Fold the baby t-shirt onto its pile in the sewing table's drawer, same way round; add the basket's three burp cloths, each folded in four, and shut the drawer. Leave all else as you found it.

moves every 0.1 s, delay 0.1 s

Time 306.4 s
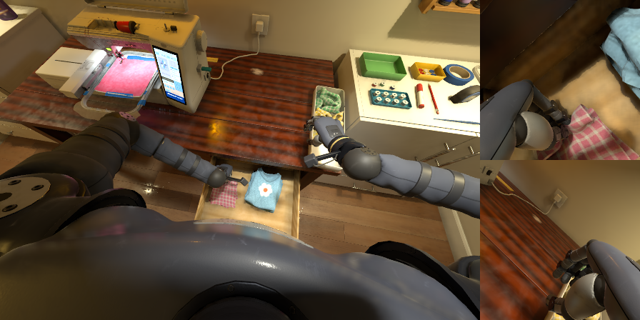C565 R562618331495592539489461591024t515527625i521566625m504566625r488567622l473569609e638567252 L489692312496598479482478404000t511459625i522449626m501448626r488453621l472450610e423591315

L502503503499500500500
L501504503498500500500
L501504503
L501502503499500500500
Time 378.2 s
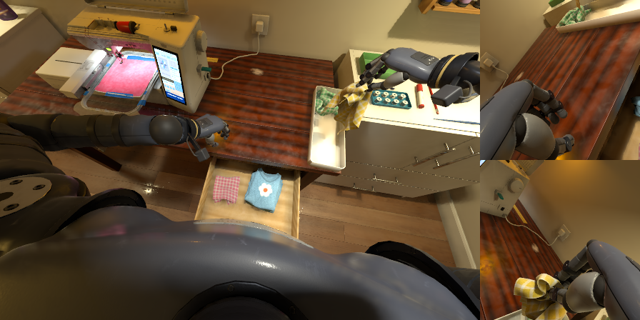C565 R588578347479591535453459578000t513537625i521550626m503553627r487547622l472549610e643547239 L486625329511599510431515429024t515473625i521433626m504434626r488434622l472431609e384569295

R465478504504504502500
R461483505503503502500e496493522
R459487505503503502500
R458490505503503501500
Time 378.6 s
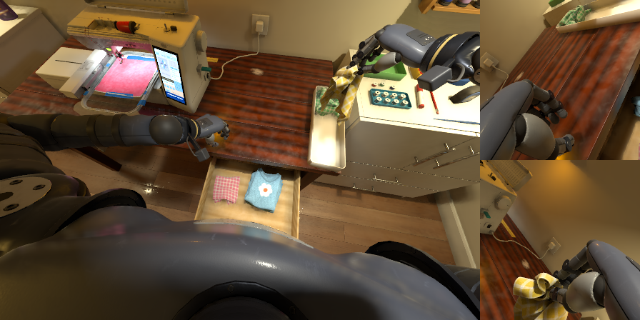C565 R573567348478588542459453578000t513537625i522551626m503554627r487547622l472549610e642544246 L486625329511599510431515429024t515473625i521433626m504434626r488434622l472431609e384569295

R457493505502502501500
R459494505502502501500
R464496504502502501500
R469498503
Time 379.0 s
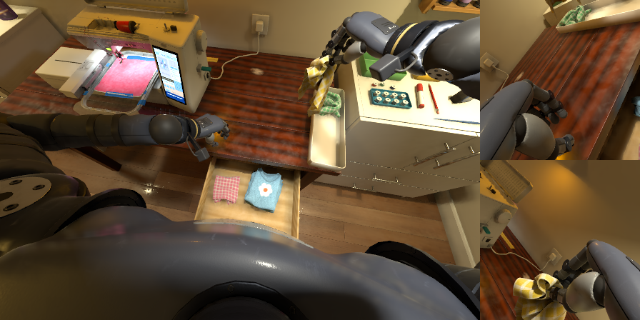C565 R555563351479586546463449578000t513537625i522551626m503554627r487547622l472549610e638544261 L486625329511599510431515429024t515473625i521433626m504434626r488434622l472431609e384569295

R477498502501501501500
R485499502
R493500501
R498500500
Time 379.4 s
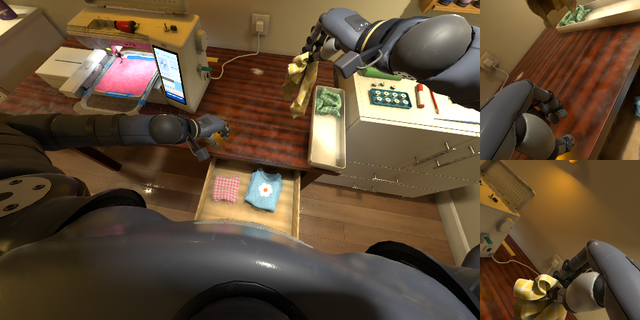C565 R544562352478585547465448578000t513537625i522551626m503554627r487547622l472549610e633545271 L486625329511599510431515429024t515473625i521433626m504434626r488434622l472431609e384569295

hold
hold
hold
hold
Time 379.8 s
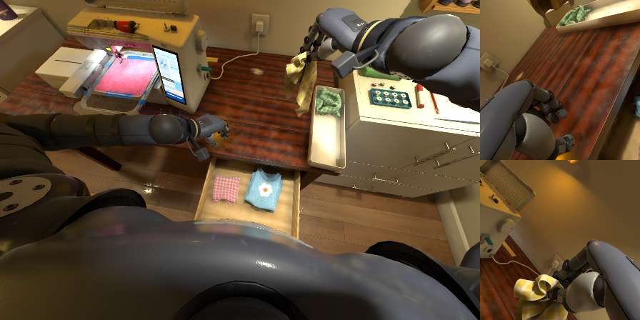C565 R543562352478585548465448578000t513537625i522551626m503554627r487547622l472549610e633545271 L486625329511599510431515429024t515473625i521433626m504434626r488434622l472431609e384569296

hold
hold
hold
hold
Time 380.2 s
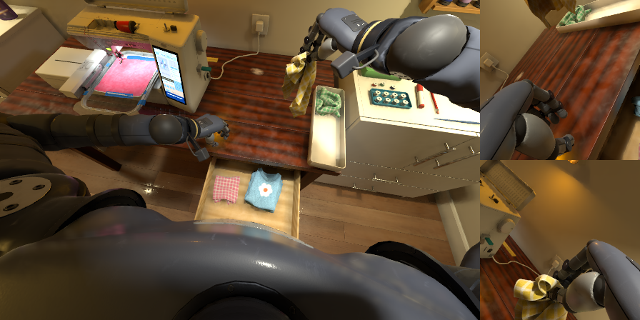C565 R543562352478585548465448578000t513537625i522551626m503554627r487547622l472549610e633545271 L486625329511599510431515429024t515473625i521433626m504434626r488434622l472431609e384569295

hold
hold
hold
hold
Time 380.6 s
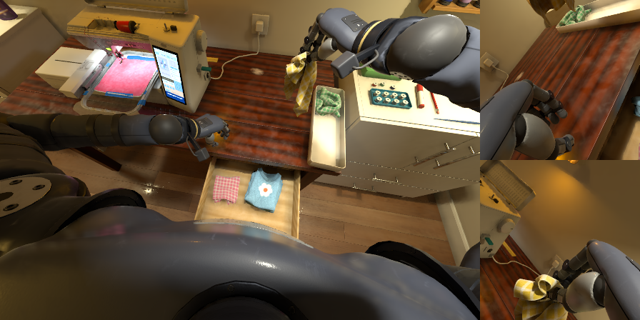C565 R543562352478585548465448578000t513537625i522551626m503554627r487547622l472549610e633545271 L486625329511599510431515429024t515473625i521433626m504434626r488434622l472431609e384569295

hold
hold
hold
hold
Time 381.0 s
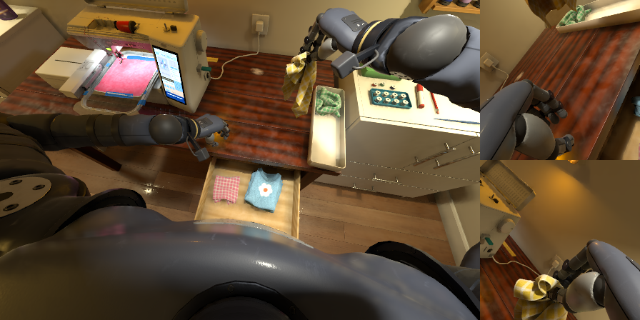C565 R543562352478585548465448578000t513537625i522551626m503554627r487547622l472549610e633545271 L486625329511599510431515429024t515473625i521433626m504434626r488434622l472431609e384569295

hold
hold
hold
hold
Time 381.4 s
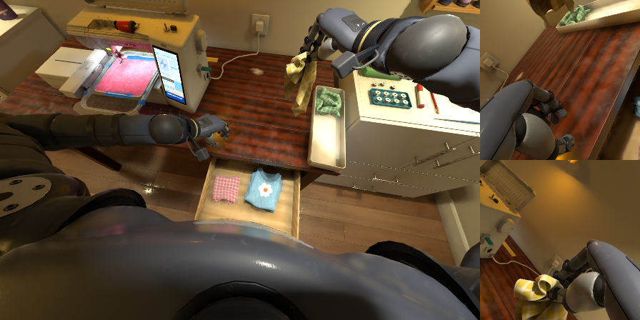C565 R543562352478585548465448578000t513537625i522551626m503554627r487547622l472549610e633545271 L486625329511599510431515429024t515473625i521433626m504434626r488434622l472431609e384569295

hold
hold
hold
hold
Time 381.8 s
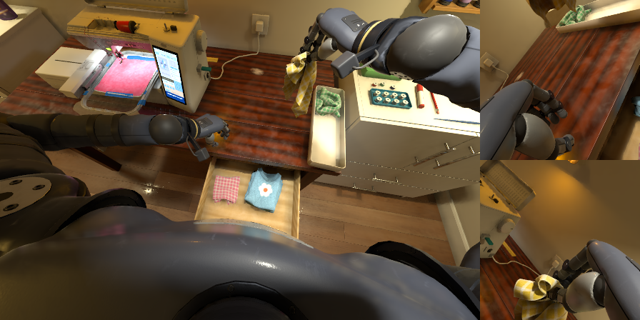C565 R543562352478585548465448578000t513537625i522551626m503554627r487547622l472549610e633545271 L486625329511599510431515429024t515473625i521433626m504434626r488434622l472431609e384569295

hold
hold
hold
hold
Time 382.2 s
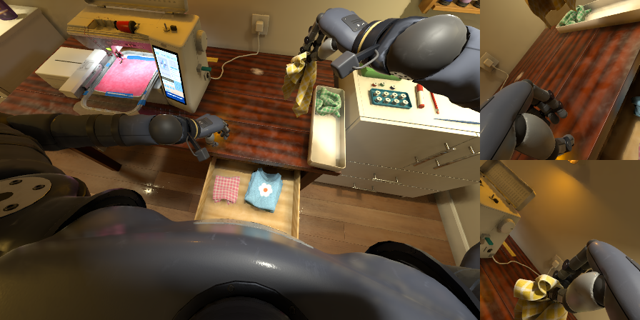C565 R543562352478585548465448578000t513537625i522551626m503554627r487547622l472549610e633545271 L486625329511599510431515429024t515473625i521433626m504434626r488434622l472431609e384569295

hold
hold
hold
hold
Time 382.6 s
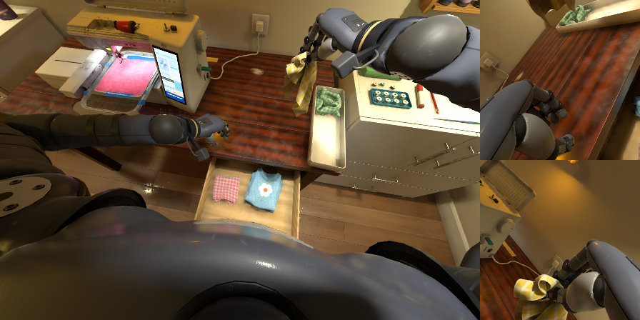C565 R543562352478585548465448578000t513537625i522551626m503554627r487547622l472549610e633545271 L486625329511599510431515429024t515473625i521433626m504434626r488434622l472431609e384569295

hold
hold
hold
hold
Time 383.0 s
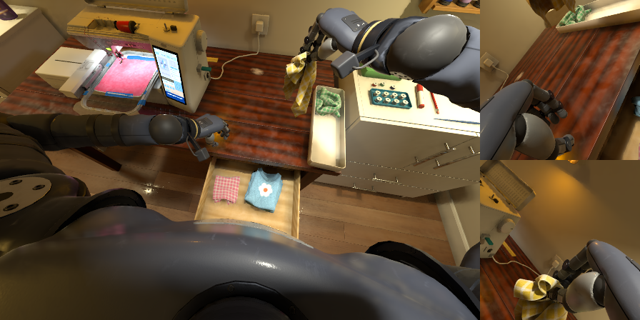C565 R543562352478585548465448578000t513537625i522551626m503554627r487547622l472549610e633545271 L486625329511599510431515429024t515473625i521433626m504434626r488434622l472431609e384569295

hold
hold
hold
hold
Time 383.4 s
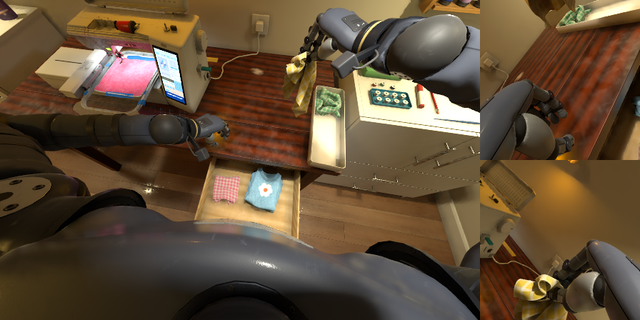C565 R543562352478585548465448578000t513537625i522551626m503554627r487547622l472549610e633545271 L486625329511599510431515429024t515473625i521433626m504434626r488434622l472431609e384569295

hold
hold
hold
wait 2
L501500501500499499500t500503500i500497500m500496500r500496500l500496500
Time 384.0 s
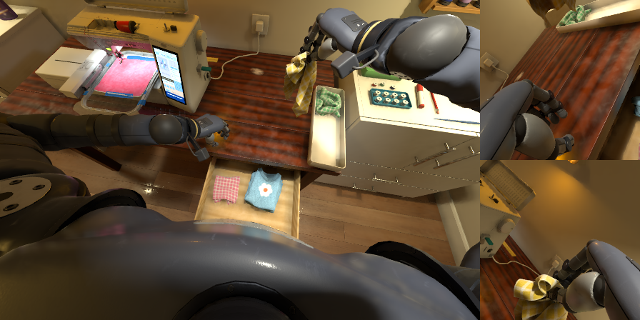C565 R543562352478585548465448578000t513537625i522551626m503554627r487547622l472549610e633545271 L486625329511599510431515429024t515473625i521433626m504434626r488434622l472431609e384569295

L502499502499498497500t500504500i500496500
L503498503498496495500
L504498504497495493500
L506498505496494491500
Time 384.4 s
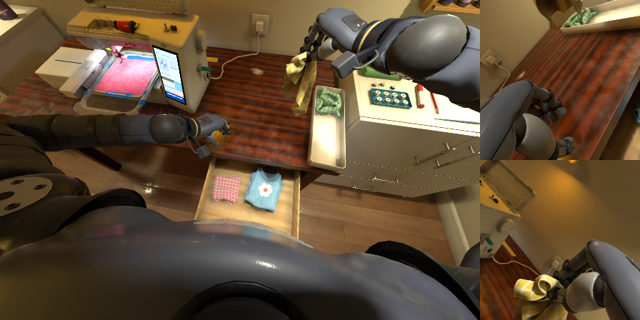C565 R543562352478585548465448578000t513537625i522551626m503554627r487547622l472549610e633545271 L487624330516598509435517426032t515477625i521430626m504430626r488430622l472428609e384569295

L507498506496492489500
L507498507496492489500
L507497507495492489500
L507497506495492489500
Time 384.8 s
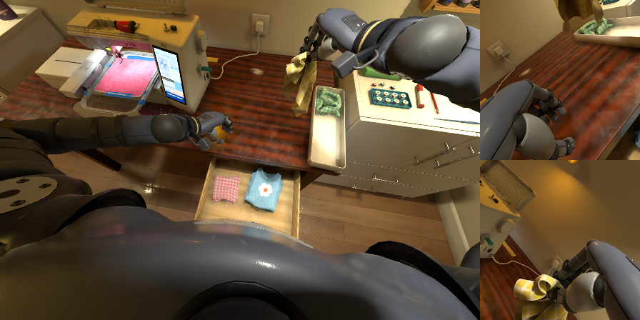C565 R543562352478585548465448578000t513537625i522551626m503554627r487547622l472549610e633545271 L491623333531595505447522418032t515477625i521429626m504430626r488430622l472428609e384572294

L507498506496492489500
L507498506496492489500
L506498506496492489500
L507498506496492488500e502507497
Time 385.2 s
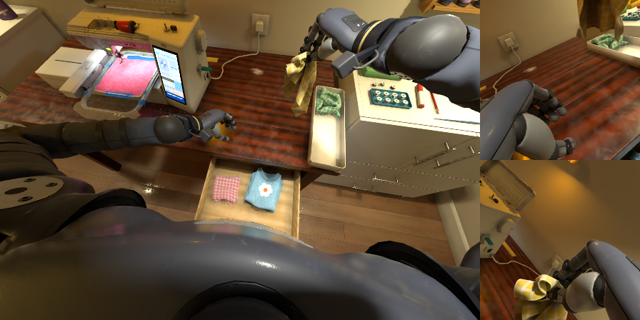C565 R543562352478585548465448578000t513537625i522551626m503554627r487547622l472549610e633545271 L494622336546589504461524411032t515477625i521429626m504430626r488430622l472428609e385575292

L507498506495492488500e504508498
L507498506495492489500
L507498506496492489500
L507497506496492489500
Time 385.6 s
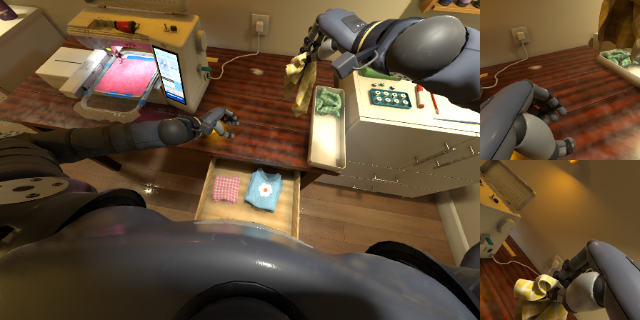C565 R543563352478585547465448578000t513537625i522551626m503554627r487547622l472549610e633545271 L498621338561579504477522405032t515477625i521429626m504430626r488430622l472428609e386579291

L507498506495492489500
L508498506495491489500
L508498506496491489500
L507499505496492489500
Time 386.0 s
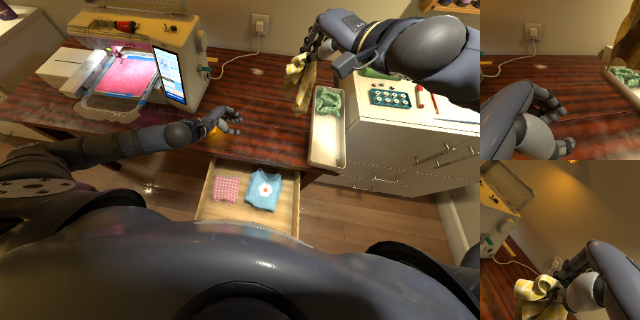C565 R543563352478585548465448578000t513537625i522551626m503554627r487547622l472549610e633545271 L502619341573568507493518402032t515477625i521429626m504430626r488430622l472428609e388586289

L507499505496492489500
L508498506496492489500
L508498506495492489500
L508498505495492489500e512518493
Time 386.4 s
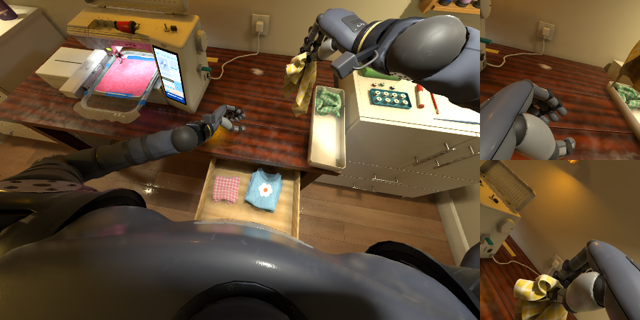C565 R543563352478585548465448578000t513537625i522551626m503554627r487547622l472549610e633545271 L506618344582555513508511401032t515477625i521429626m504430626r488430622l472428609e392595285

L508499505496492489500e512518492
L507499504497493491500
L506499503497494492500
L504499503497495494500
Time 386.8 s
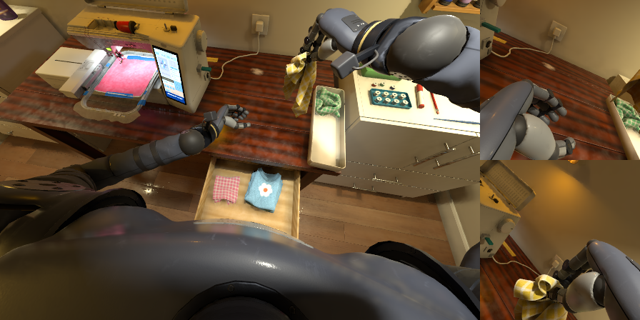C565 R543563352478585548465448578000t513537625i522551626m503554627r487547622l472549610e633545271 L509617346588543519520503402032t515477625i521429626m504430626r488430622l472428609e398602282

L503499502498497496500
hold
hold
hold
L504499503501499499500
